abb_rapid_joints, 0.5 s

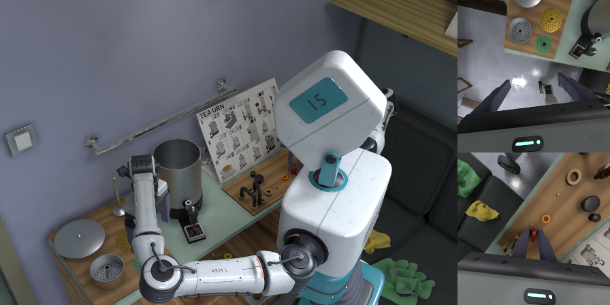R joints 82 89 -107 105 -98 66 95, 337 -490 39, 0 -1 -100, 98 22 0, 24. L joints 103 46 -86 94 -80 102 -130, 478 240 291, 0 0 -100, 0 -100 0, 128. Torso joints 367. Base. Camera -160 923 1384, 37 -66 -65, -86 -51 1
T_ROB_R: MoveAbsJ [82.0,89.5,-107.0,105.3,-97.5,66.1,94.7], vmax, fine, tool0;
T_ROB_R: g_MoveTo 23.8;
T_ROB_L: MoveAbsJ [102.9,46.0,-86.4,94.4,-79.9,102.0,-130.3], vmax, fine, tool0;
T_ROB_L: g_MoveTo 128.0;
Set_torso [366.5];
Set_base [0.0,0.0,0.0];

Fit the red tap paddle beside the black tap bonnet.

T_ROB_R: MoveAbsJ [82.0,89.4,-107.0,105.3,-97.5,66.1,94.8], vmax, fine, tool0;
T_ROB_R: g_MoveTo 0.0;
